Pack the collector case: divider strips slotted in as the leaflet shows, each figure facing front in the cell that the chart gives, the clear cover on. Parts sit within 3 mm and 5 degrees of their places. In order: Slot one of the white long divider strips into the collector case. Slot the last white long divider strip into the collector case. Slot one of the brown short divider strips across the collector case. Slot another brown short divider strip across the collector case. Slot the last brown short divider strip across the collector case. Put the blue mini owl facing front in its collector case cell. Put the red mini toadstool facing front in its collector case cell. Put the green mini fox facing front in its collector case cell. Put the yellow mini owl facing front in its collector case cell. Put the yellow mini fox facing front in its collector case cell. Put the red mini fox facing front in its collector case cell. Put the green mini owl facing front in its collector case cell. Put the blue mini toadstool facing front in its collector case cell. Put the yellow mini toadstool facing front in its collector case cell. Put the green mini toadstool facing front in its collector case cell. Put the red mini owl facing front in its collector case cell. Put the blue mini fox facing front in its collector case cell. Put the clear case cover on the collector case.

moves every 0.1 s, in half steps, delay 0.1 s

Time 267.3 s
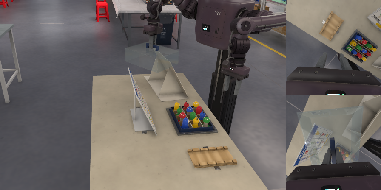C527 R518617621500600500569500572013e518532695 L601636525500600500439501579043e670555545

R604488428498520501500e531490416
R605492429498520501500e531500413
R601498430499522498500e536506412
R599508432499522498500e541514413
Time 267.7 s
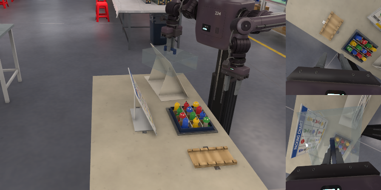C527 R541616605499600500580501560013e525528677 L601636524500600500439501579043e670554545

R595526435499524498500e543524411
R587544442499526498500e540536414
R572568452497526500500e533548422
R554590465498526501500e525560431
